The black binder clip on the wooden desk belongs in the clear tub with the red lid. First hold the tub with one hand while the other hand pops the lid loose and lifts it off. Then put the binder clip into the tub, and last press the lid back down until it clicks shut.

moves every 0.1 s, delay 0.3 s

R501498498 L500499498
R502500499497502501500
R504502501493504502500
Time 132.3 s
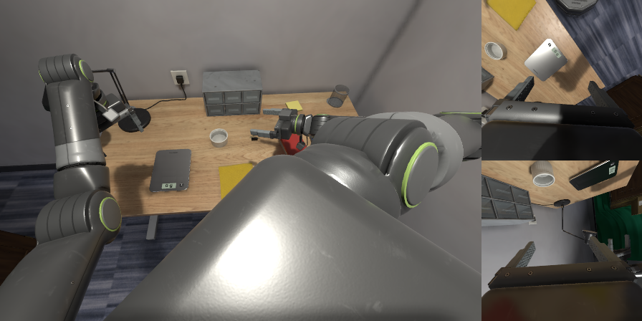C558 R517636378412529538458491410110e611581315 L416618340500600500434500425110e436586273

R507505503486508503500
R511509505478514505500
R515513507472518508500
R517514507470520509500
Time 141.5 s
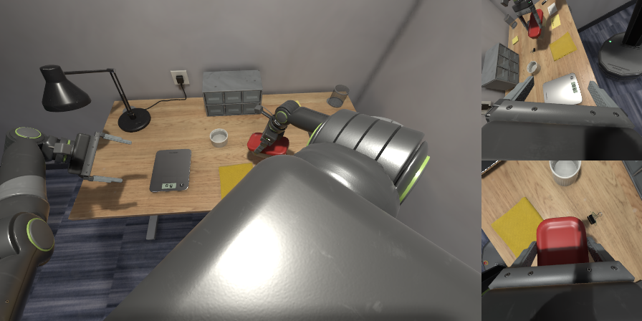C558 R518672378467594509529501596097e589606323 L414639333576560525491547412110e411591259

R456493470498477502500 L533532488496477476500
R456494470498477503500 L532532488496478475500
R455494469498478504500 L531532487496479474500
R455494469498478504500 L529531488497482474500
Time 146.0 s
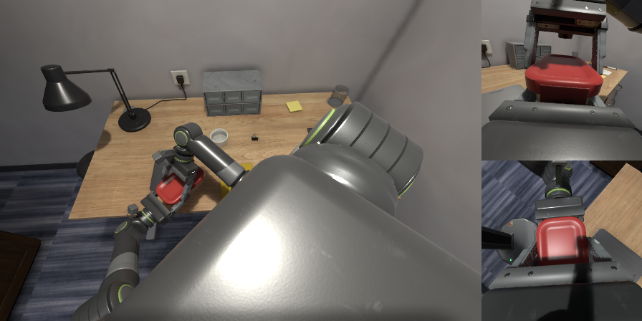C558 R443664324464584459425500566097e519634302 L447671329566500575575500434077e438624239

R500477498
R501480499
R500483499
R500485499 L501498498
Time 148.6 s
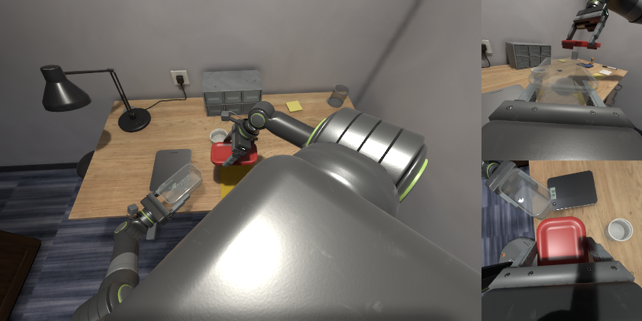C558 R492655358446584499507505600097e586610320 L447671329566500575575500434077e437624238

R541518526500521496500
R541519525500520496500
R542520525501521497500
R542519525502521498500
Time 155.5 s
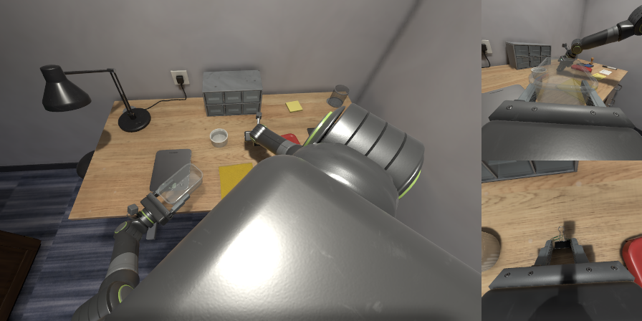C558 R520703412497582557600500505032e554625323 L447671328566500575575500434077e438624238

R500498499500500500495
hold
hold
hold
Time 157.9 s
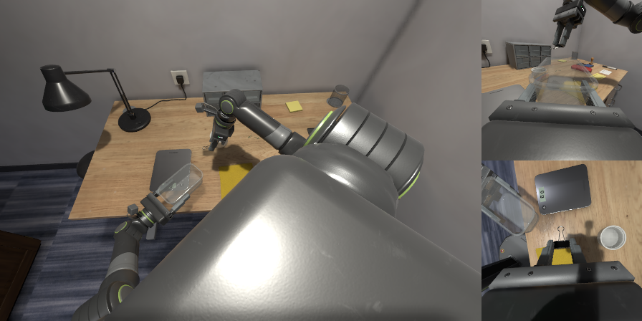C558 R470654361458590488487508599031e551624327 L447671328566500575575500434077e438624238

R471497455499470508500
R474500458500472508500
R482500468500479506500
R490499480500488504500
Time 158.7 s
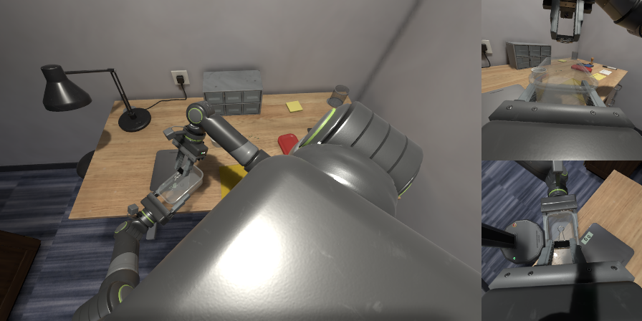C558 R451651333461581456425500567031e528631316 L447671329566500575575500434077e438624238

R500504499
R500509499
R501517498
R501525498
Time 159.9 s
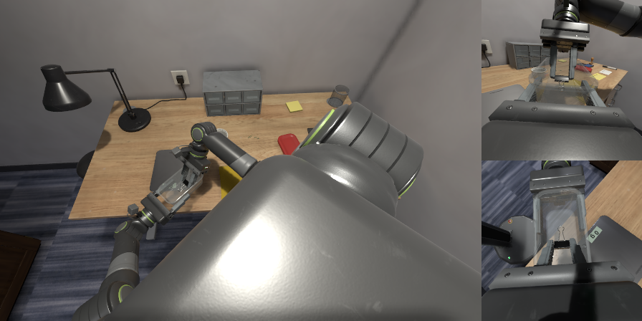C558 R451673333462581456425500566031e528633309 L447671329566500575575500434077e438624238

hold
hold
hold
hold
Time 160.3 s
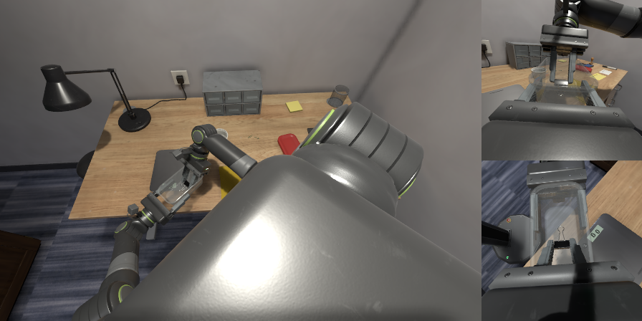C558 R451675333462582457425500566036e528634309 L447672329566500575575500434077e438624238

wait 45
R500493499
R500484498
R500471498
R501462499499501501540
R503460500499502500540
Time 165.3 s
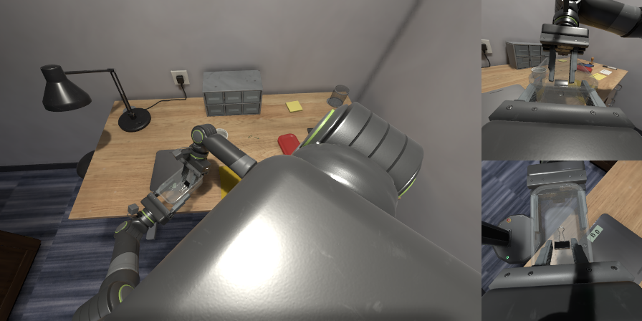C558 R451673333462582457425500566036e528633309 L447671329566500575575500434077e438624238

R508465503500504499540
R520481510501510497540
R532498516501517496540
R540508520501521495540
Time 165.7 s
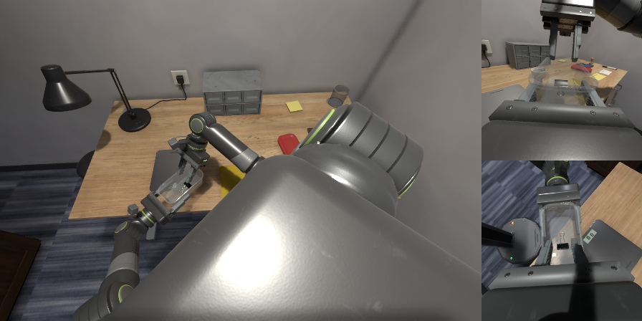C558 R453655334460582458428500569036e531632314 L447671329566500575575500434077e438624238

R544512522502523495540
R544514523502524496535
R543514523502525497500
R543514523502525498500
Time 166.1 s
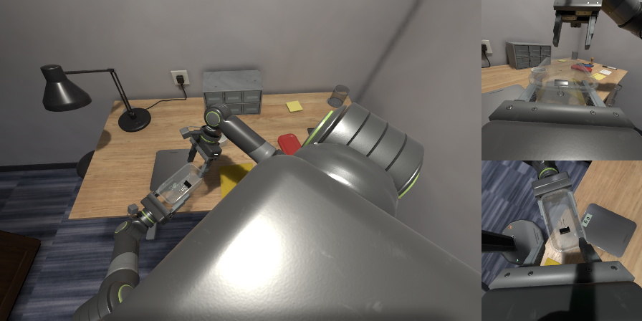C558 R467657342457585471448503585082e551629317 L447671329566500575575500434077e438624238

R544513523502524499500
R545513523501524499500
R545514523501524499500
R544513523501524500500
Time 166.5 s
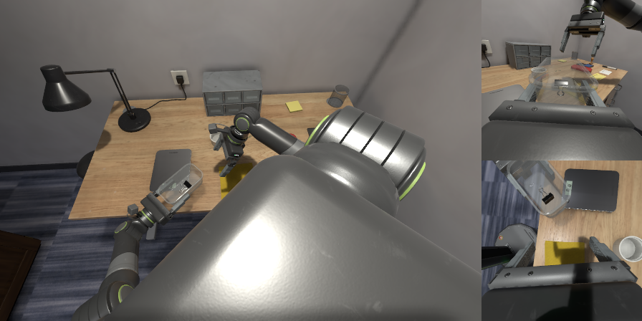C558 R486663352453588491484502599110e575621316 L447671329566500575575500434077e438624238

R544513522501525500500
R545513522501525500500
R546513523501524500500
R546513523501524500500
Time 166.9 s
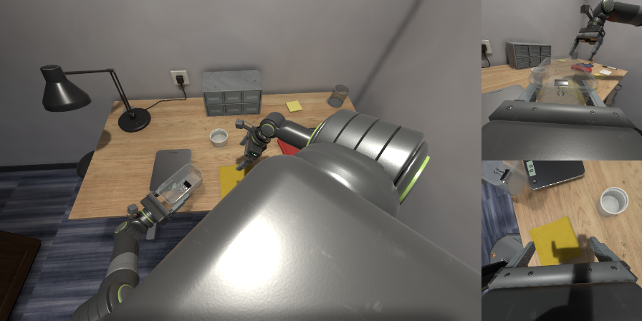C558 R506669363453588509521501598110e591610314 L447671329566500575575500434077e437624238

R546513522501524500500
R546513522501524500500
R547513522502525500500
R547513522502525500500
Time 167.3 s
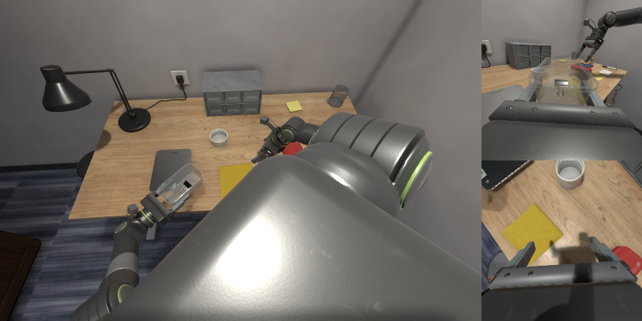C558 R527676374460588527556501583110e600602312 L447671329566500575575500434077e437624239

R546512522502524501500
R544511521503523501500
R541510518504521501500
R530507513503516501500
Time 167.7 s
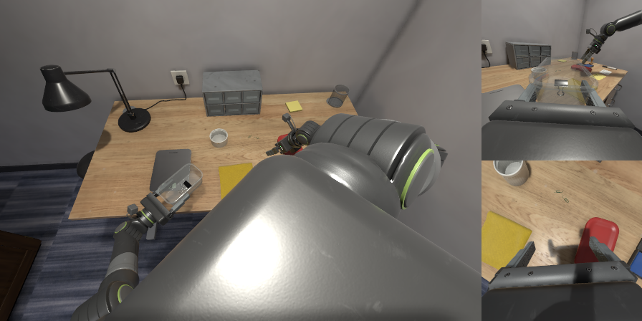C558 R550683386474587543585500552110e602599311 L447671329566500575575500434077e437624239

R518504507502510501500
R508501503
R503500500501501500500
hold
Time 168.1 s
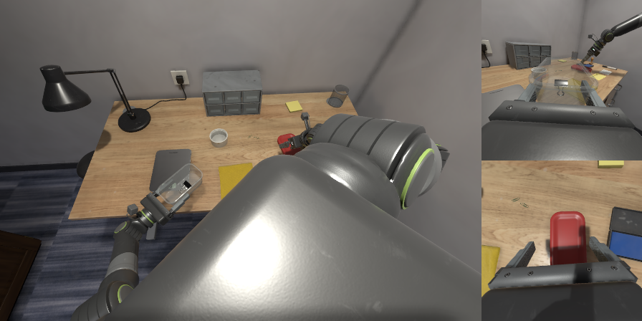C558 R563686392484584551595500531110e602599311 L447671329566500575575500434077e437624238

hold
hold
R499502501
R498507504
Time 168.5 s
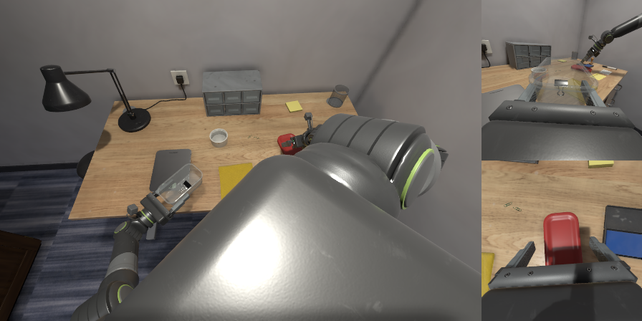C558 R565687393485584552596500528110e602599311 L447671328566500575575500434077e437624238

R496514508
R496520511
R495522514
R495521513
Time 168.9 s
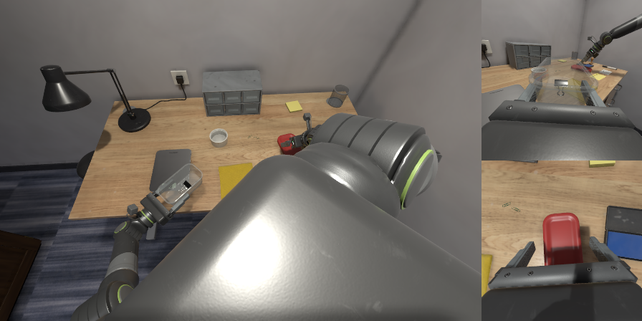C558 R564691395484584552596500528110e598603312 L447671329566500575575500434077e437624239

R497515509
R499508505
R499503501
hold
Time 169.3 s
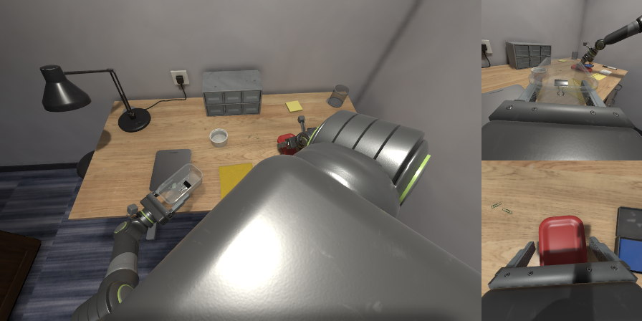C558 R562700401484584552596500529110e589611315 L447671328566500575575500434077e437624238

hold
R500498499500501500460
R500499499500500500460
R500499500500500500460
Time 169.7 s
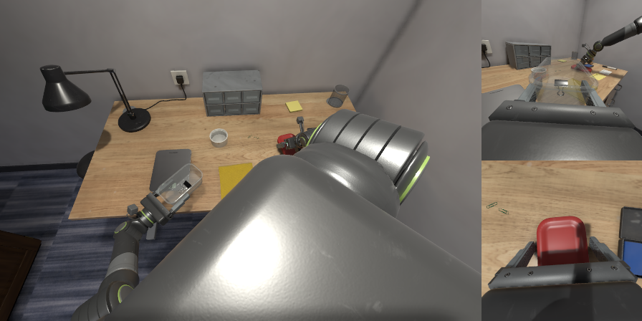C558 R562701402484584552596500528110e587612316 L447671328566500575575500434077e437624238

hold
R500498499500500500463
hold
R500499498
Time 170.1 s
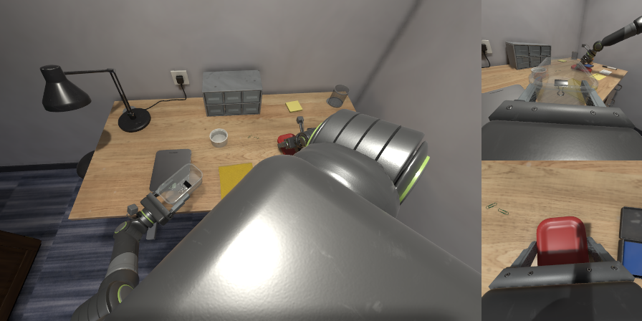C558 R562701402485584552596500528097e587612316 L447671328566500575575500434077e437624238

hold
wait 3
R500490498
R498480498
R491472494499496499500
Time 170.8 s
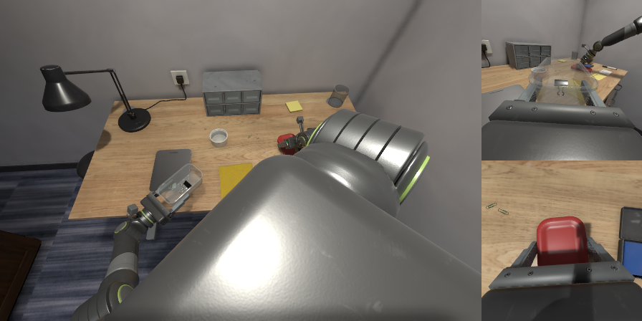C558 R562701402485584552596500528097e587612316 L447671328566500575575500434077e437624238

R483469487498491498500
R472472479496486497500
R462477474495481497500
R458480472495479497500
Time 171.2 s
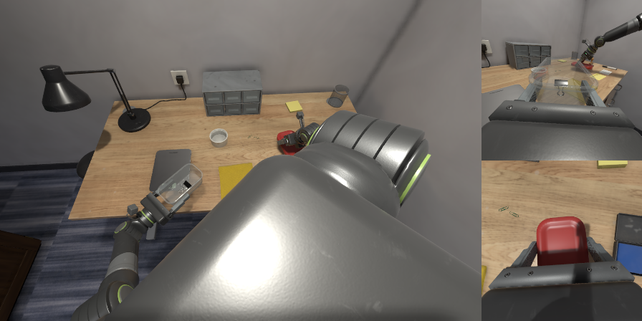C558 R556689398482586549593498537097e594606315 L447671328566500575575500434077e437624238

R458480471495478497500
R458480471496478498500
R458480471496478499500
R457480470496478500500
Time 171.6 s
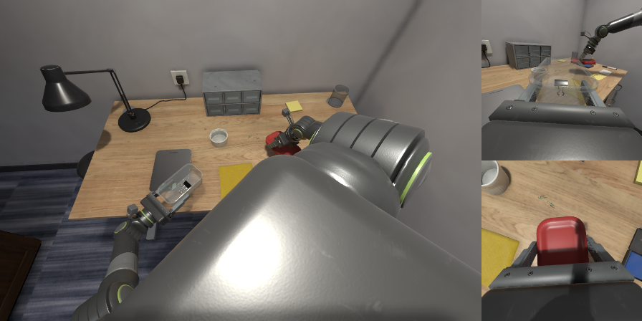C558 R538680386473590535576498565097e597602316 L447671328566500575575500434077e437624238

R457479471497478500500
R458479471498478501500
R458479471498478502500
R458479471498478502500
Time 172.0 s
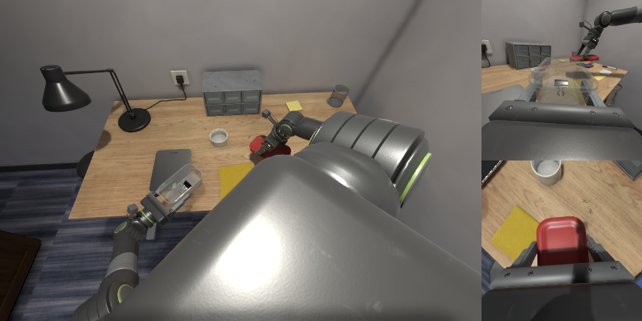C558 R521673375466591522554500584097e594605317 L447671329566500575575500434077e437624238

R459479471498478502500
R459479471498478504500
R459479471499479505500
R459479471500479505500
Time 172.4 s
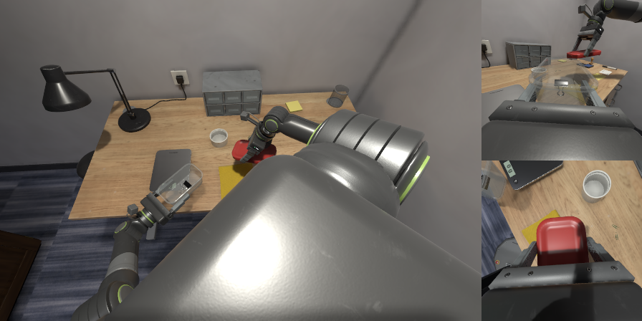C558 R503664363458591506522504597097e587611319 L447671329566500575575500434077e437624238

R459479470500479506500
R459481470500479506500
R459483471500479506500
R459487471501479505500
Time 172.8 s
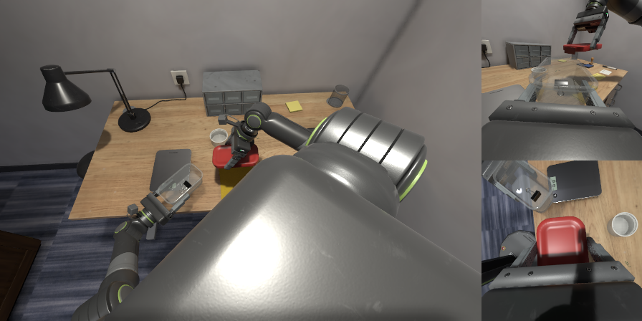C558 R484655350452587490489505599097e573620319 L447671329566500575575500434077e437624238

R460491471502479504500
R460496471503479503500
R460501471504479502500
R460506471504480501500
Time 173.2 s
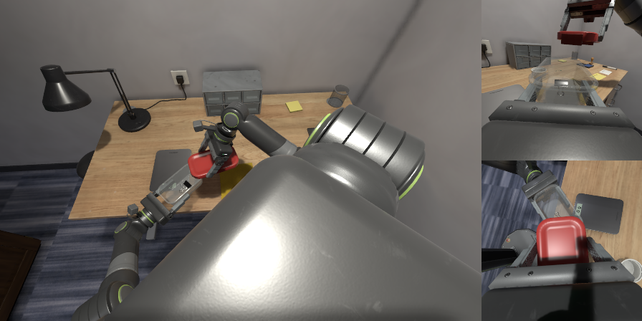C558 R464649336451583474453501588097e551630315 L447671329566500575575500434077e438624238

R463510473504481500500
R473514479505486500500
R484516485505492500500
R493514492504496501500
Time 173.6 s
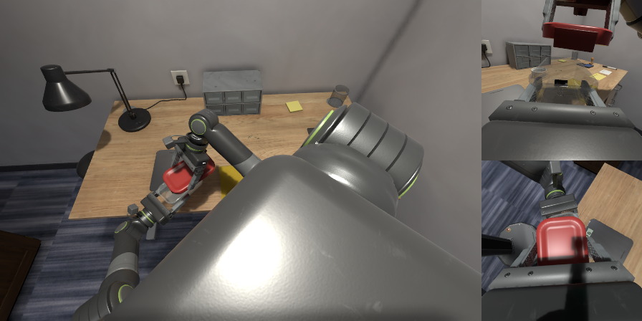C558 R449652326459584465431496572097e525635304 L447671329566500575575500434077e438624238

R498510497503499501500
R500506499
hold
R500500499
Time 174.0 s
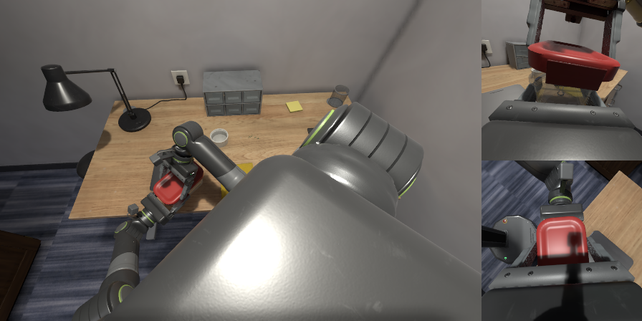C558 R444658322461586467425491566097e519635297 L447671329566500575575500434077e438624239

hold
hold
R501503500
R501507501
R499505502
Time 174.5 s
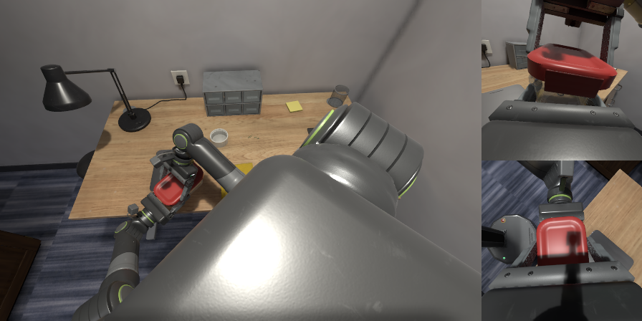C558 R444659322461586467425491566097e519635296 L447671329566500575575500434077e438624239

R497502503
R495500504499500500500
R494500504498499499500
R497501504497500498500
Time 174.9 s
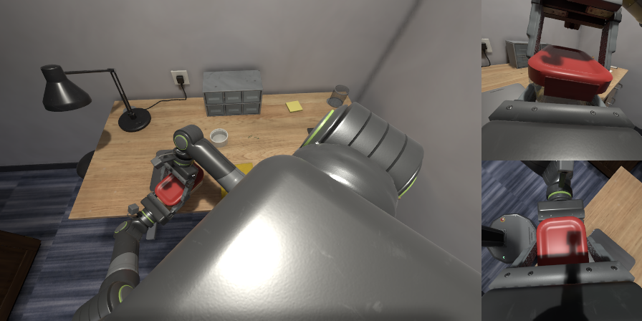C558 R443661323461586468426492566097e519635297 L447672329566501575575500434077e438624238

R501502504497501498500
R504501504498501499500
R505501503498500500500
R505501502499500501500
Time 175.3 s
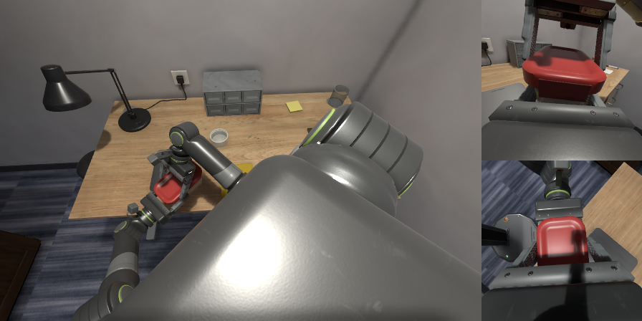C558 R443662324466587464425498566097e517634301 L447672329566502575575499434077e438624239

R503501502499501502500
R501502500499501502500
R500503499499500501500
R499502497
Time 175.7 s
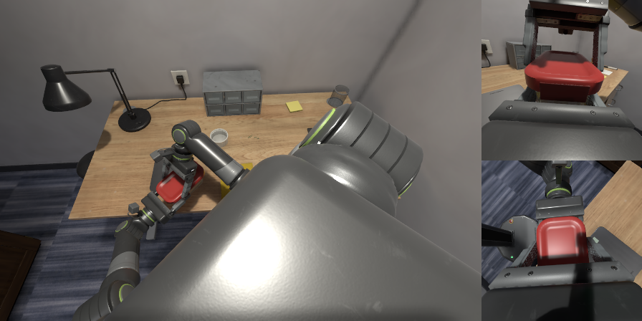C558 R444662325465585460425500566097e519634303 L448671329566500575575500434077e438624239

R499501496501500500500
hold
R500500498
hold
